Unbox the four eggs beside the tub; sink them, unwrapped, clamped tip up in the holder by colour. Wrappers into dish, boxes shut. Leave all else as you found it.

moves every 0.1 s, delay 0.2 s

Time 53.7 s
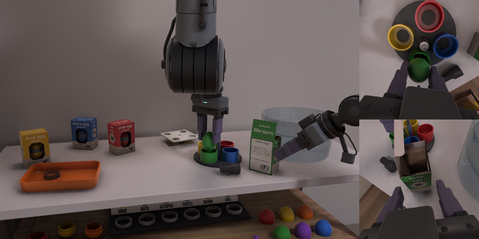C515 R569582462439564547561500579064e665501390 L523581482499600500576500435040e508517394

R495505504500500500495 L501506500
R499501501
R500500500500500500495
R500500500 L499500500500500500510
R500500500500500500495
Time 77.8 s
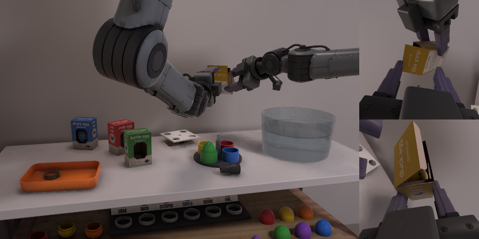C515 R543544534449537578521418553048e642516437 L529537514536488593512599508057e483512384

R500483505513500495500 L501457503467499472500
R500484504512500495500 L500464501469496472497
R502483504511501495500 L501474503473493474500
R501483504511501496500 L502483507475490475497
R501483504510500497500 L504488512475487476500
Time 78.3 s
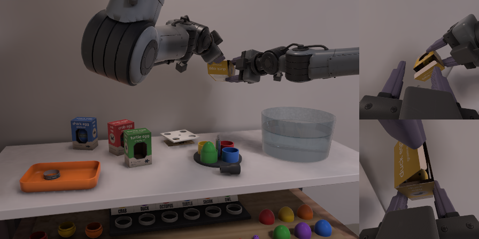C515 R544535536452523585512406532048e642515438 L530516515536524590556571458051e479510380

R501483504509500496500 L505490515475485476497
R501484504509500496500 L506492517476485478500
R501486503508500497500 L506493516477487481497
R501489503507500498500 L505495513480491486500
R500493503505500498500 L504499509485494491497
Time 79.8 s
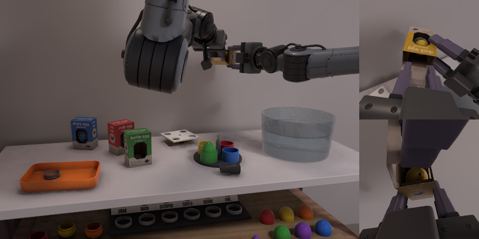C515 R544523538454503589501400504048e642515442 L532520521535542584592500462030e492515390

R500500500501500500500 L503506507508500496500
R500500500 L504499508511500495497
L504495509516500493500
R499500497500499500500 L504493509520500492497
L502496505514500494500
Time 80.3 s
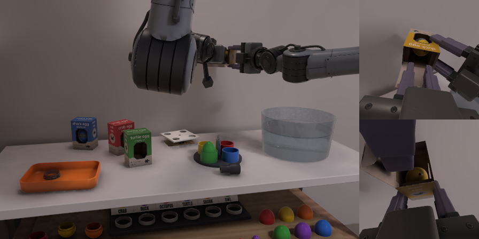C515 R545523539455501589501400502048e642515442 L533524525537519591592500462021e496515386

L501498501
hold
hold
R500500501
R500500501501500500500 L500500501501500500500
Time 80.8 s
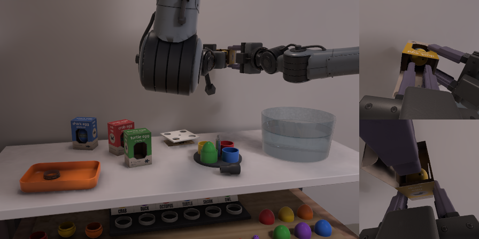C515 R545523538454502589501400502048e643515442 L534523527538502592592500462018e498516387

R500499500503500499500 L502502507503500499500
R500499500506500497500 L505504512506500498500
R501499501511500495500 L507504515510500496500
R500498500515500494500 L506503514515500494500
R499491496520500492500 L503498506520500491500
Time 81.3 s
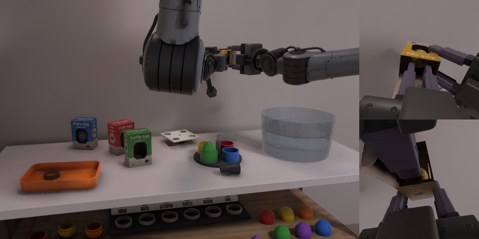C515 R545523539454497589498400495048e642515442 L535524530538495592592500462018e499516390

R497483492523500490500 L500490497523500490500
R496474486526500489500 L499480490526500489500
R496466483528500489500 L497473486527500489500
R495464482527500489500 L497470486527500489500
R495466482525500490500 L497472486526500489500
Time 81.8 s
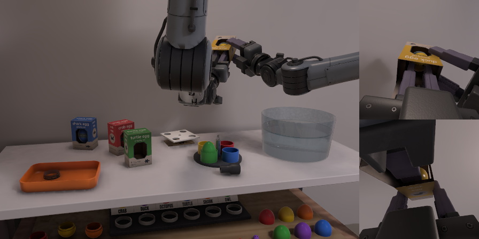C515 R544516535451472583483410460048e642514446 L536520531535456583592500462018e503517400

R496470485523500491500 L496478485523500490500
R497477488519499492500 L495487484519500492500
R498488493511499496500 L495500485512500495500
L495510488
R500503500498500501500 L496514491498500501500
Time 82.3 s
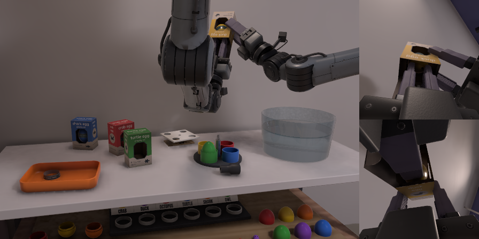C515 R541498526443447564468443424048e647511453 L534508522522418553592500462018e506516411

R501507503494500502500 L497513495494500503500
R502514507488500505500 L499513499488500505500
R503521511482500507500 L499513503483500507500
R503527515476500510500 L499516505476500510500
R504532518471500512500 L500517507471500512500
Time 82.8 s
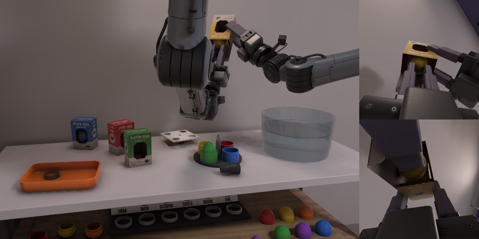C515 R542501527445451567471436429048e646511452 L532514519525423559592500462018e504517406

R505535518469500513500 L501517508469500513500
R505533516470500512500 L501515509470500512500
R503525513474500510500 L501510508474500511500
R502517508479501508500 L501505506479500509500
R501509503486500506500 L501501504486500506500
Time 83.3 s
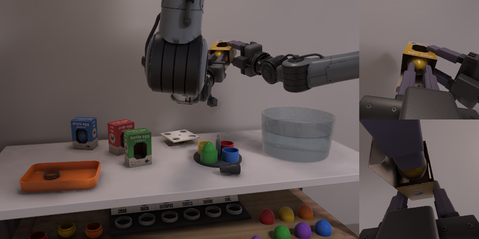C515 R544519537453484587490403477048e642514444 L533523523537474589592500462018e501516388

R501503501492500503500 L500499501491500504523
hold
R500500500499500500500
hold
hold
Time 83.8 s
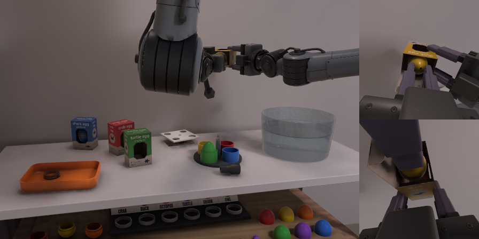C515 R545523538454497589497400495048e642515442 L533523524538495592592500462026e498515385

hold
R500499500501500500500 L501500501
R500498500505500499500 L502502504504500498500
R500498500508500497500 L504504508509500496500
R500497499509500496500 L504503509510500496500
R499496498509500496500 L503501507509500496500
